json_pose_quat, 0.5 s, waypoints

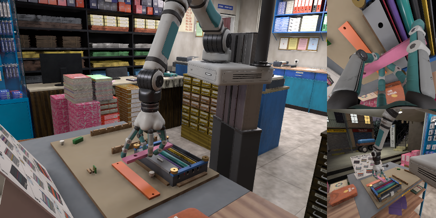R 487 329 109, 0 0 -100, -42 91 0, 28, tips 0 -22 146, 98 -32 141, 13 19 146, -12 18 146, -89 -29 145. Base. Camera 689 1080 485, -30 -91 -27, -95 31 2
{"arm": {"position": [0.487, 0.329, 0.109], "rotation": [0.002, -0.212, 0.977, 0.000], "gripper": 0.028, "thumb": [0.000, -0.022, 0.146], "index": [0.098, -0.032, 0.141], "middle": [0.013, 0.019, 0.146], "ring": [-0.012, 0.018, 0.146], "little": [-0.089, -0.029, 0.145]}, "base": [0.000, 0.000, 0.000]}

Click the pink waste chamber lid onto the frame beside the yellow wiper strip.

{"arm": {"position": [0.403, 0.293, 0.109], "rotation": [-0.002, -0.591, 0.806, 0.001], "gripper": 0.014, "thumb": [0.000, -0.005, 0.136], "index": [0.100, -0.033, 0.140], "middle": [0.006, 0.006, 0.139], "ring": [-0.006, 0.003, 0.138]}}
